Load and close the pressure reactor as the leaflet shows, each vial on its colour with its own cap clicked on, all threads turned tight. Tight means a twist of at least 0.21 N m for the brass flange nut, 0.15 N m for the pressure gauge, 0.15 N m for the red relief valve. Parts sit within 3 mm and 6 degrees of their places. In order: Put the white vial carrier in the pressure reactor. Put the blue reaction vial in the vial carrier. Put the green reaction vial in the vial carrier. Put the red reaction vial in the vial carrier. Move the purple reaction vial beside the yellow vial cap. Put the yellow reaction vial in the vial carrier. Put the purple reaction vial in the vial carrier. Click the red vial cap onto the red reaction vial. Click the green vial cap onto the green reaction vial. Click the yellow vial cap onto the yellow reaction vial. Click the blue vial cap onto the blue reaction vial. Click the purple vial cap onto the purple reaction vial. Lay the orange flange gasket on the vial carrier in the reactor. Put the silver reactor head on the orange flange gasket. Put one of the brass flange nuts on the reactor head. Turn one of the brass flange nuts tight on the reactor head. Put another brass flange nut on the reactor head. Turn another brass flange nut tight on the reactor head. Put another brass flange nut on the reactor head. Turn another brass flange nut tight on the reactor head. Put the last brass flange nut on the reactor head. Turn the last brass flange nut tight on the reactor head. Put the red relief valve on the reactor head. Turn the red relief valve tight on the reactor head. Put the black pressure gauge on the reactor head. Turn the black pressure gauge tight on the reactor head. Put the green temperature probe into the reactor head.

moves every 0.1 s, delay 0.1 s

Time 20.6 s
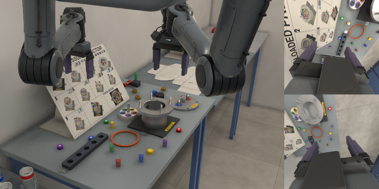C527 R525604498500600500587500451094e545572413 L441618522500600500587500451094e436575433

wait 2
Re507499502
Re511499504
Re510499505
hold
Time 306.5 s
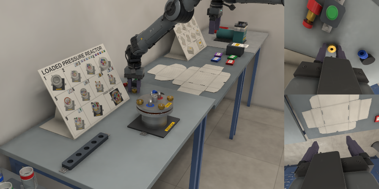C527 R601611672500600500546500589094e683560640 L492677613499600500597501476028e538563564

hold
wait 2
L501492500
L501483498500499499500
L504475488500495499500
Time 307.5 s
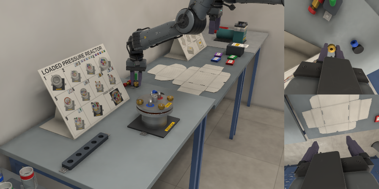C527 R601611672500600500546500589094e683560640 L495662605500600500599500490026e550572545

L513457458499480499500
L512462460499475499500
L511471464500467500500
L510482469500458500500
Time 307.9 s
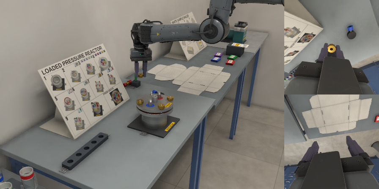C527 R601611672500600500547500589094e683560640 L500643587500600500598500522026e572576538

L509493475499451500500
L507499480500448500500
L506500481500448500500
L506500481500448500500
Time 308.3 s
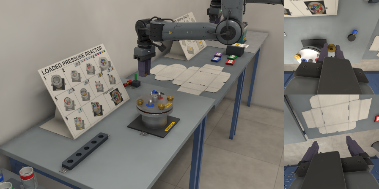C527 R601611672500600500547500589094e683560640 L504639576500600500567501574026e584576535

L506500481500448500500
L506500481500448500500
L506500481500447500500
L506500481500448500500
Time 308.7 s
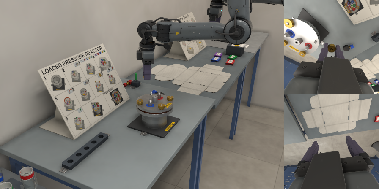C527 R601611672500600500546500589094e683560640 L507639567500600500482500598026e591575533

L506500480500448500500
L506500480500448500500
L506500481499448500500
L505501484499454500500
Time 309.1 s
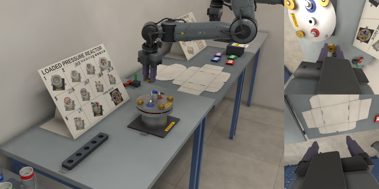C527 R601611672500600500546500589094e683560640 L510639558500600500416500554026e596574533

L504503486500464501500
L503506491500477500500
L502508497500490500500
L500507499500497500500
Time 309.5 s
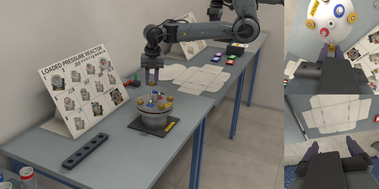C527 R601611672500600500547500589094e683560640 L512640552500600500400500501026e597573535

L500505500
hold
hold
hold
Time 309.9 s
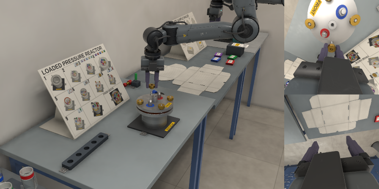C527 R601611672500600500546500589094e683560640 L512642552500600500400500498026e598573537

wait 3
L499505500
L499510500499500500500
L499511501
L500511500
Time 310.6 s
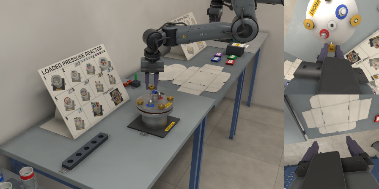C527 R601611672500600500547500589094e683560640 L512645552500600500400500498026e597574538

L500510500
L500508501
L499504500
L499502501
